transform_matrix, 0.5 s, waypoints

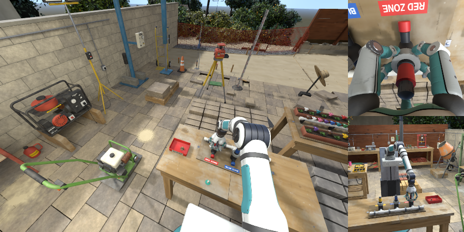R 696 135 82, 0 0 -100, 85 53 0, 51, tips 0 -33 145, 31 -11 145, 20 27 145, -20 28 146, -32 -10 146. Base. Camera 21 221 981, 67 28 -69, 39 -92 0
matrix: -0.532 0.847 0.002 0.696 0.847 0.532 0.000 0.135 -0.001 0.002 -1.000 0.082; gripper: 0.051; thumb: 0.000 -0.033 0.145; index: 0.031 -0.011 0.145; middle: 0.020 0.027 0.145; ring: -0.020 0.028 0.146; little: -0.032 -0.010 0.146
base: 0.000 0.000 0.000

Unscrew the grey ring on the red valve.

matrix: -0.998 -0.064 -0.002 0.696 -0.064 0.998 0.001 0.135 0.001 0.001 -1.000 0.084; gripper: 0.036; thumb: 0.000 -0.009 0.133; index: -0.002 0.001 0.125; middle: -0.002 0.000 0.125; ring: 0.002 -0.001 0.125; little: 0.002 0.002 0.125
